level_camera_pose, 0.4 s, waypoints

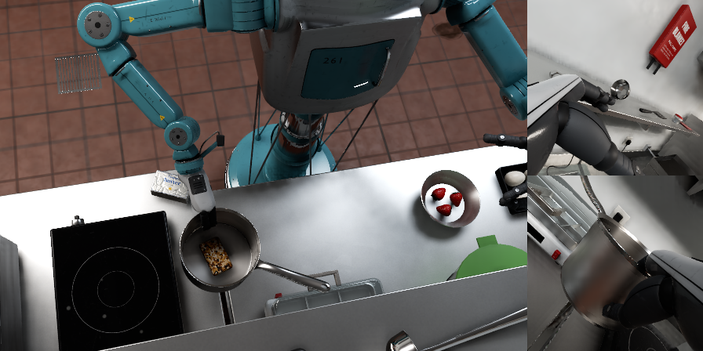R -13 1284 386, 9 95 -30, 27 -31 -91, 0, tips 14 44 123, 20 60 122, 6 57 125. L 485 844 359, -98 16 -8, -6 14 99, 96, tips 15 12 123, 21 -106 124, 4 -106 125. Camera 1461, 9 93 36, 100 -9 0
R497821346509595470527469409000t500500500i500500500m500500500 L621711340402516492494514599096t500500500i500500500m500500500

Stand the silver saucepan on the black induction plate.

R475822339501594467505467406000t506529484i500498500m499487493
